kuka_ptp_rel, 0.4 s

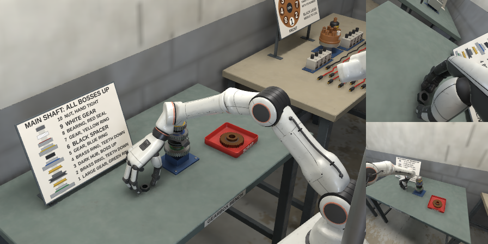R joints -10 45 76 27 63 -111, 705 251 21, 0 0 -100, 18 98 0, 42, tips 22 35 176, 34 98 178, 9 98 178, -14 57 94, -30 56 85. Torso joints 523. Base. Camera -439 1083 1202, 63 -56 -54, -66 -75 1

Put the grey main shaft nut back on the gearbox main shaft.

GRIP(12.5)
SET_thumb({thumb_x 0.1, thumb_y -1.7, thumb_z 0.2})
SET_index({index_x -0.8, index_y -0.8, index_z 0.3})
SET_middle({middle_x 0.0, middle_y -1.2, middle_z -0.7})
